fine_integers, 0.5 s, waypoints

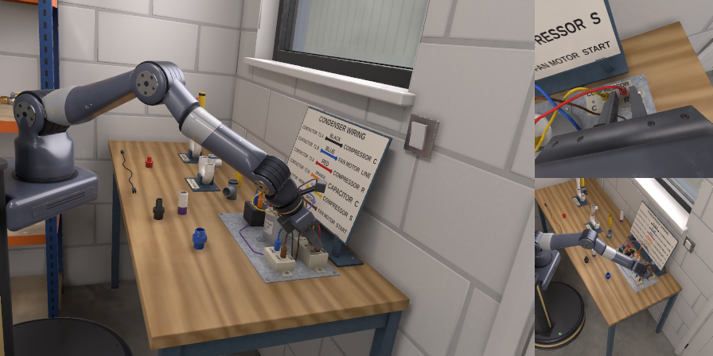R 171 -745 70, 43 -47 -77, -73 -69 1, 22. Base. Camera -786 -927 517, 90 31 -30, 36 -93 12
17094,-74511,6978,25042,-10735,8943,2175,0,0,0

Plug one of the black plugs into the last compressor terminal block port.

15810,-71232,11255,25218,-10679,8825,2175,15,-13,1
